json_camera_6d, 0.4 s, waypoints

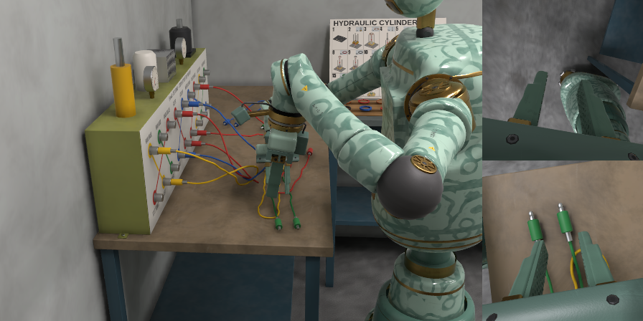R 98 78 1548, 3 100 -6, -100 3 2, 34. L 60 47 1103, -15 90 40, 11 -39 91, 33. Base. Camera 1586, -3 -92 -39
{"right": {"position": [0.098, 0.078, 1.548], "rotation": [-0.017, -0.055, -0.998, -0.999, 0.030, 0.015], "gripper": 0.034}, "left": {"position": [0.060, 0.047, 1.103], "rotation": [-0.982, -0.183, 0.045, 0.114, -0.388, 0.915], "gripper": 0.033}, "base": [0.000, 0.000, 0.000]}

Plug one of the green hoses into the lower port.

{"right": {"position": [0.099, 0.177, 1.490], "rotation": [0.033, -0.052, -0.998, -0.998, 0.051, -0.036], "gripper": 0.027}, "left": {"position": [0.060, 0.048, 1.103], "rotation": [-0.982, -0.183, 0.045, 0.114, -0.388, 0.914], "gripper": 0.034}, "base": [0.000, 0.000, 0.000]}
